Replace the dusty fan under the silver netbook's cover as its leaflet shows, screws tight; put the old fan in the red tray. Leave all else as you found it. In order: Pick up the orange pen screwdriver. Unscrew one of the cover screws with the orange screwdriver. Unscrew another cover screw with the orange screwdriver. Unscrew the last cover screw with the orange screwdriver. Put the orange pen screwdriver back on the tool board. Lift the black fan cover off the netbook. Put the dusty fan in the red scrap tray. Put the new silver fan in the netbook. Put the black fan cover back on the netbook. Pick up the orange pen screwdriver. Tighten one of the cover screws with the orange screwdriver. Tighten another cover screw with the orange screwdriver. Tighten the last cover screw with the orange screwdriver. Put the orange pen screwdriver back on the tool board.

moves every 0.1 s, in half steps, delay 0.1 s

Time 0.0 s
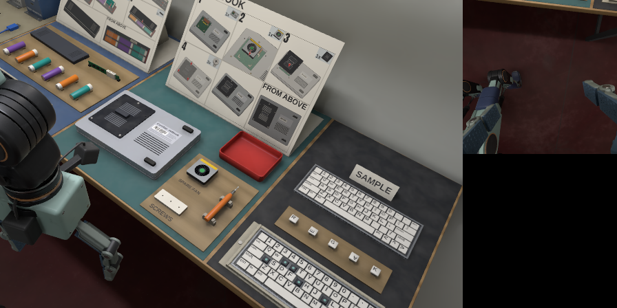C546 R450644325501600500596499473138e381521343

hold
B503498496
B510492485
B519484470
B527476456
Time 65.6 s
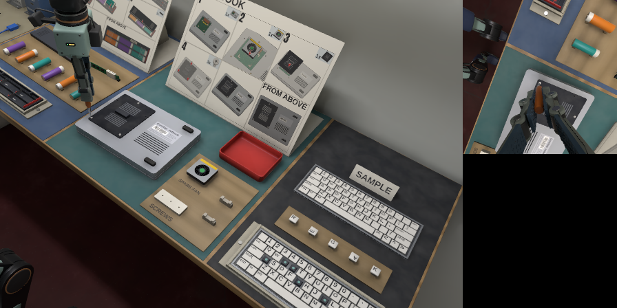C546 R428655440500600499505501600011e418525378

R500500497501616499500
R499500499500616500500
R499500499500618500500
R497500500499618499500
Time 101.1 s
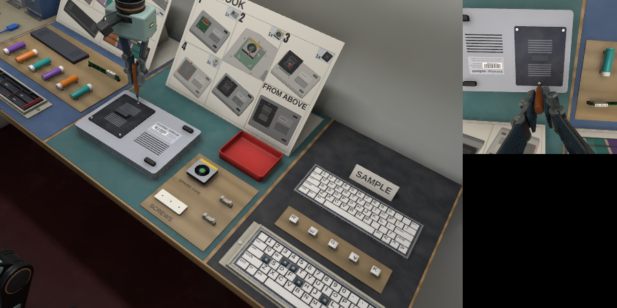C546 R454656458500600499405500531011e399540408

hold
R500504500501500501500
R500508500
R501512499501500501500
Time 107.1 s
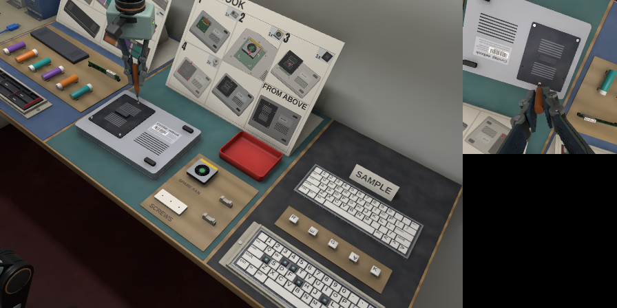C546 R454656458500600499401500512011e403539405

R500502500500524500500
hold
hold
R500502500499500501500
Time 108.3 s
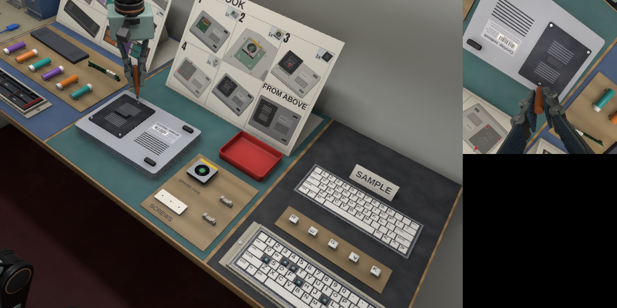C546 R454657458500600499403500475011e404539405

R497506497499380501500
R499506496501382501500e538492473
R499506496501382501500
R500506497500382503500
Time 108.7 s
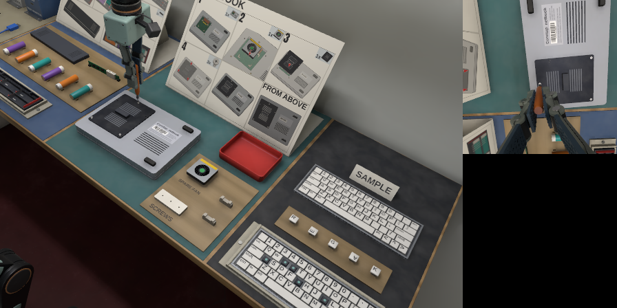C546 R453657457502600499469500405011e410537400

R500506497499380501500
R502506496500380503500
R502506496500380503500
R503506497500382503500
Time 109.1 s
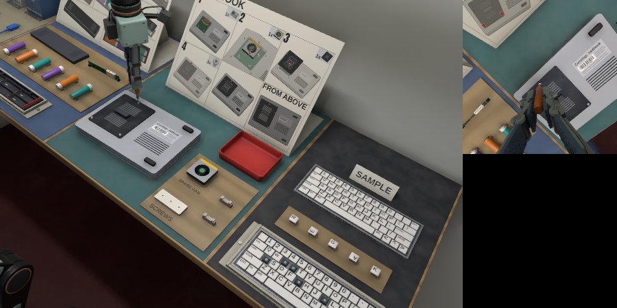C546 R453657457502600501555500416011e417536395

R501506499500380500500
R501506499500380500500
R503506500501382501500
R504506499500380503500
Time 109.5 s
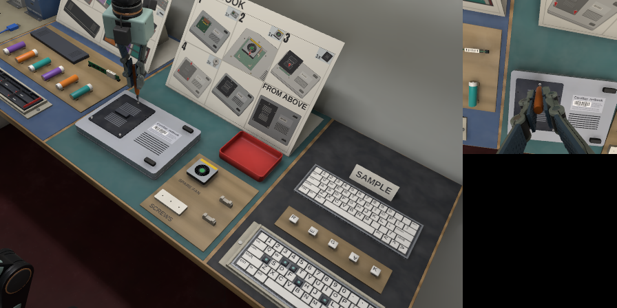C546 R454657456501600501599499490011e424537390

R503506500501380501500
R503506500500380500500e543520479
R503506503500380500500
R503506503501380501500
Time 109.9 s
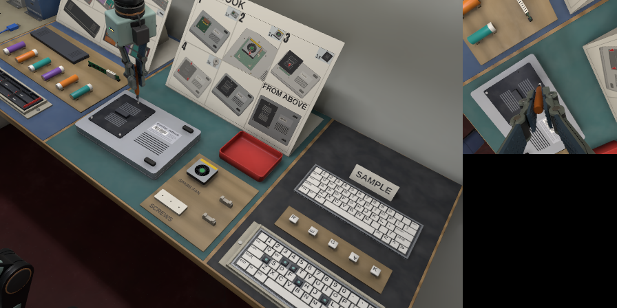C546 R454657456500600501578500563011e432540385

R503506503501380501500
R501506501501380501500
R503506503501382501500
R500506503501380501500
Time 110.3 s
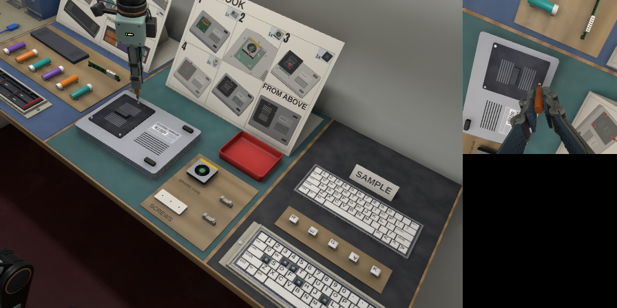C546 R454657457498600500488500599011e440544382

R500504503500388500500
R499496501500432500500
R500486500501484501500
R501486499501544501500
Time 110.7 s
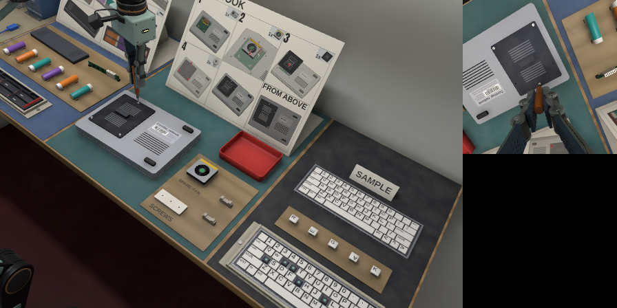C546 R454657457499600499432500573011e445549380

R501494499500592500500
R499500499499614499500e476478509
R500500497499618499500
R500500497499616499500
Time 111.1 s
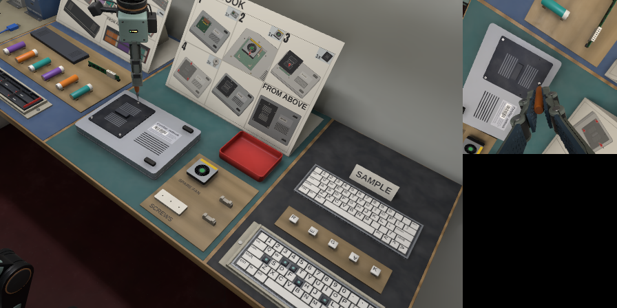C546 R454655457498600500493500600011e441545381

R500500497499616499500
R497500497499618499500
R497500497500618500500
R497500500500618500500
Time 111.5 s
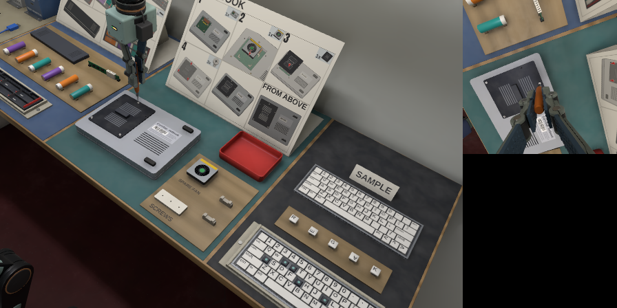C546 R454655456499600501574500568011e434540384

R497500500499616499500
R497500500499616499500
R497500500499618499500
R499500501499618499500
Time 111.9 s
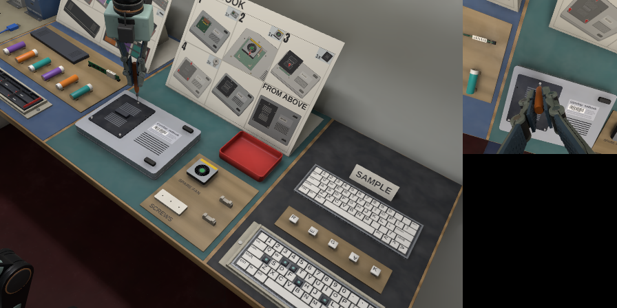C546 R454655456500600501599500485011e426536388

R497500503500616497500
R499500501500618497500
R499500501500618500500
R500500503500618500500e477502519
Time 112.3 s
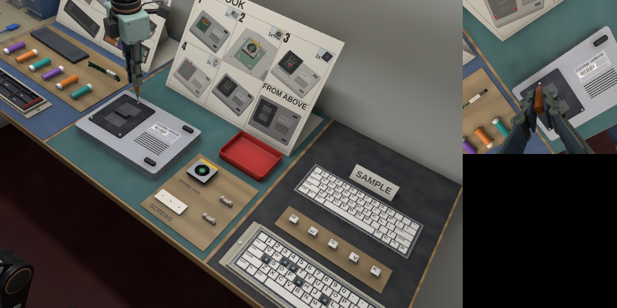C546 R453655457502600500550499414011e418535393

R500500503499618499500
R500500503499616499500
R500502503500616497500
R501502501500616497500
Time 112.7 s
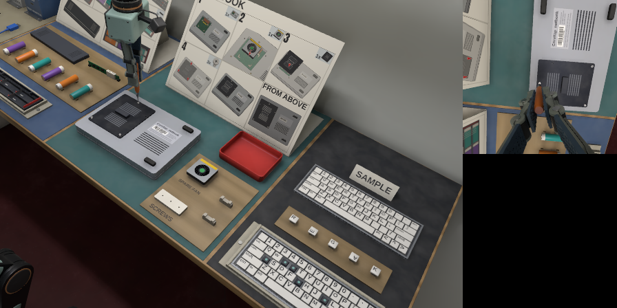C546 R453655457501600499464499407011e412536398

R501500501500618500500
R504500502500616500500
R503500500499618499500
R501500499499616499500
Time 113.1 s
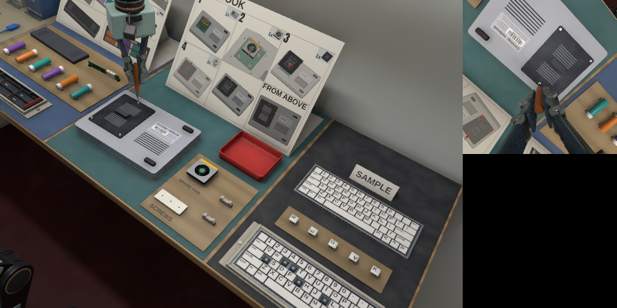C546 R454656458500600498405499470011e406538403

R503500500500608497500
R503500500500568500500
R500500500500524500500
hold
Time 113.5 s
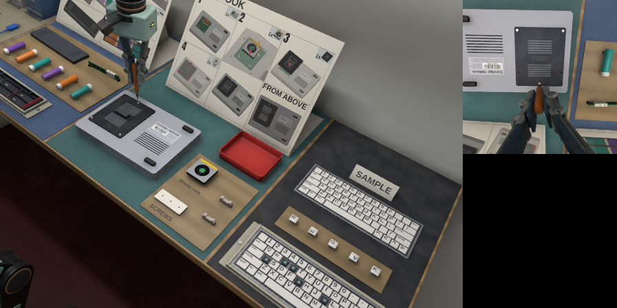C546 R454656458499600499405499532011e401540406

R500500500
hold
R500504500
R500508500
R500510500
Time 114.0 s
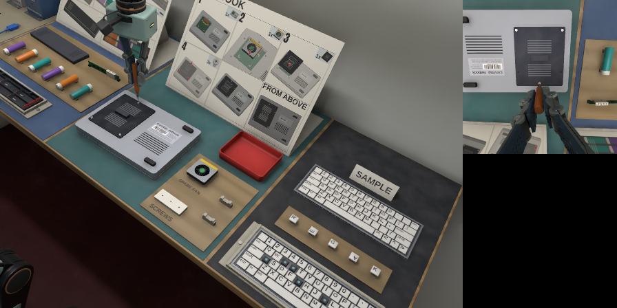C546 R454656458499600499405500533011e401540407

R499510499499492499500
R497508500500450500500
R497508500500406500500
R497508500500386503500
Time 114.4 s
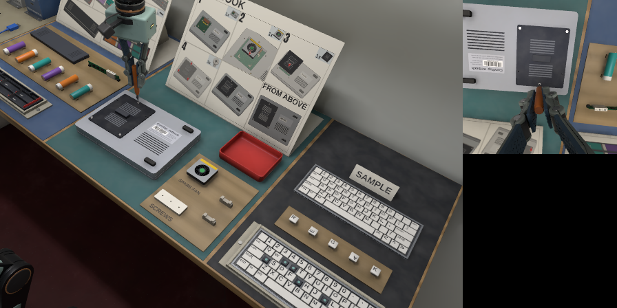C546 R454657458500600498402501517011e402540406

R499508499500382503500
R499508499500380503500e536490475
R497508497501380501500
R497508497501382501500
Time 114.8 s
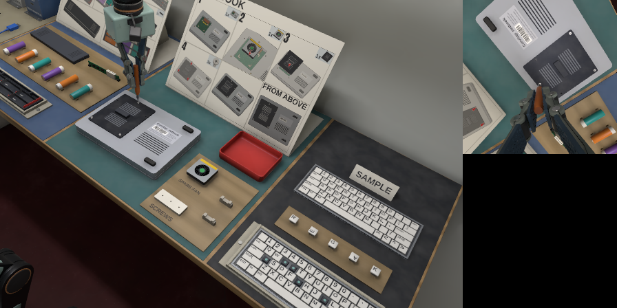C546 R454657458502600498424500436011e408538402

R499508499500382503500
R500508497500380503500
R500508497500380503500
R500508497500380503500
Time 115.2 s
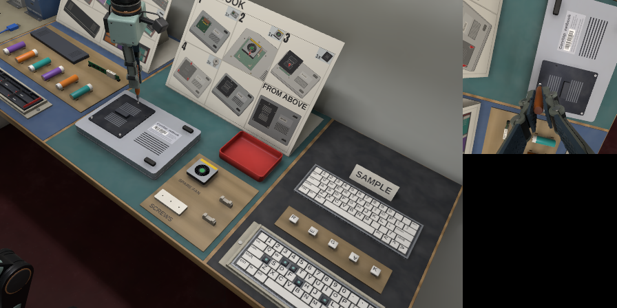C546 R453657457502600500502500400011e414536397

R500508497499380501500
R503508497501380501500
R503506497501380501500
R503506497500380503500
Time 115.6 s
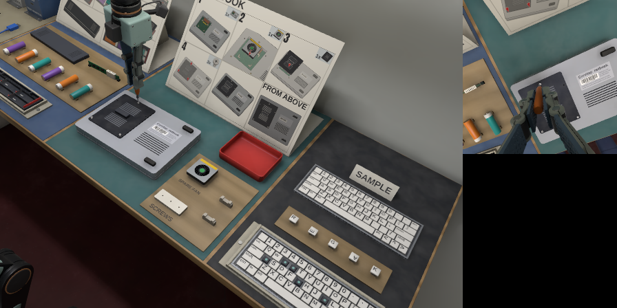C546 R453657457502600501579500439011e421536392

R503506500499380501500e545516478
R503506500501382501500
R503506500501382501500
R503506500501382501500
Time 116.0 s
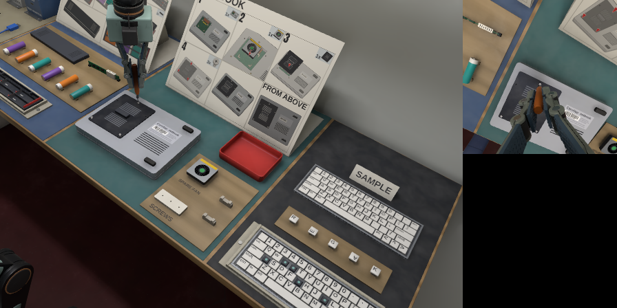C546 R454657456500600501597500524011e430538387

R504506502500380500500
R503506503501380501500
R503506503501382501500
R503506503501382501500
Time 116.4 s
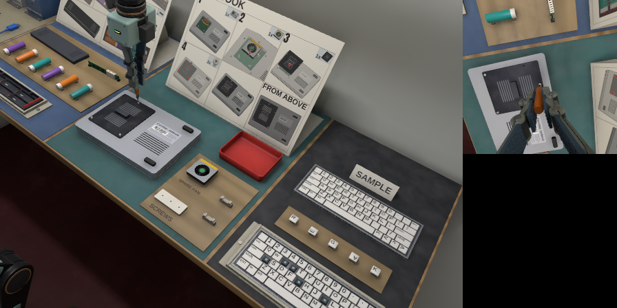C546 R454657457498600500542500591011e437542383

R500506503500380500500
R500506503500380500500
R500504503501388501500e532530487
R500496500501430501500
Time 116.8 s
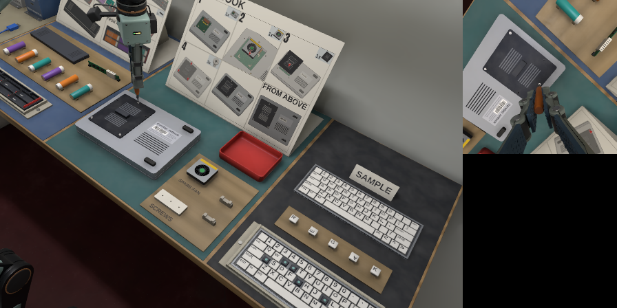C546 R454657457499600499456501590011e443547381

R501486499501484501500
R501486499500544500500
R500494500500592500500
R500500500500614500500
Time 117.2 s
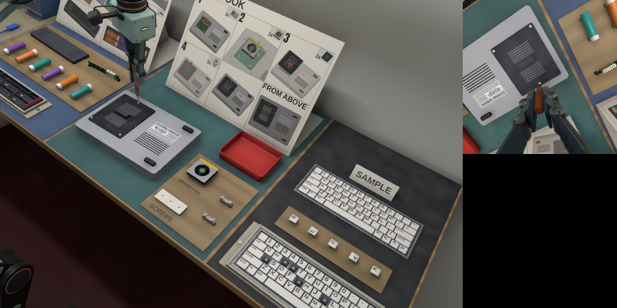C546 R454655457499600499443500582011e445548379

R500500497499616499500
R499500496499616499500
R497500497499618499500
R497500497500618500500
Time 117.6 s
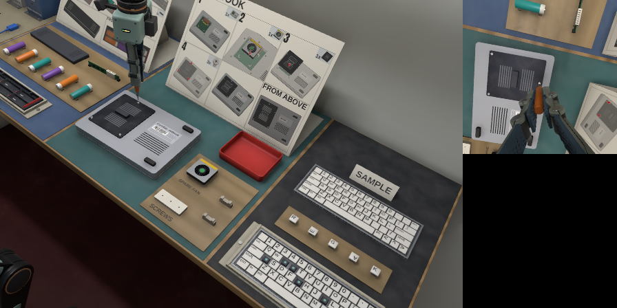C546 R454655457498600500526500596011e438542382

R499500499500616500500
R499500499499616499500e470484514
R497500500499618499500
R497500500499616499500
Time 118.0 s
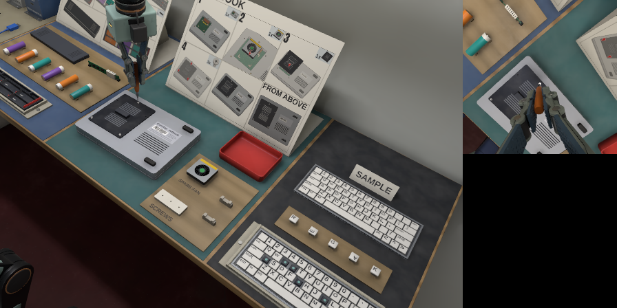C546 R454655456499600502592500540011e431538385

R497500500499616499500
R497500500499618499500
R499500501501616499500
R497500503501616499500
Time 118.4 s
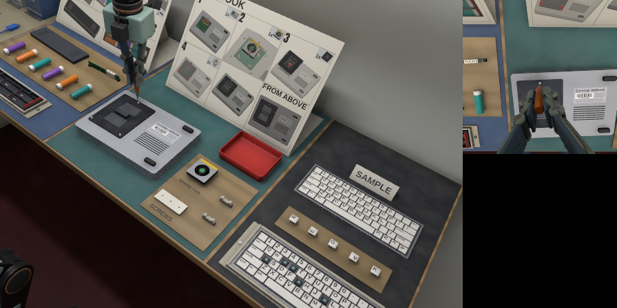C546 R454655456501600501588500453011e423536390

R497500503499618499500
R500500503499618499500
R500502503499618499500
R501500501500618500500
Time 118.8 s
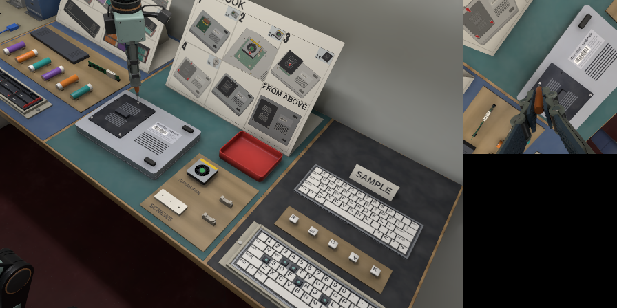C546 R453655457502600500519500402011e415535395

R501500501500616497500
R501500501500616497500e477506519
R500502503499616499500
R503500503500618500500
